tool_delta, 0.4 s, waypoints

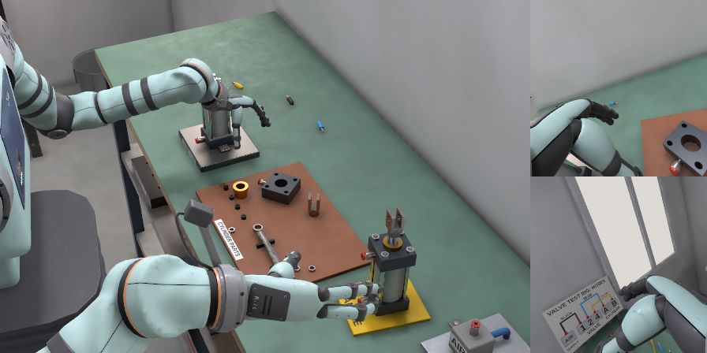R 56 575 552, 56 39 73, 80 -4 -59, 81, tips 13 -10 103, 18 89 104, 3 90 105. L -54 937 1330, 26 95 -17, -62 3 -78, 81, tips 12 10 103, 18 -89 104, 3 -90 106. Base. Camera 1066, -2 62 78, 100 3 0

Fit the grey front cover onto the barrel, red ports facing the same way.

R500501500500500500500 L550520579506514476500t500500500i500501501m500500500 B500500500
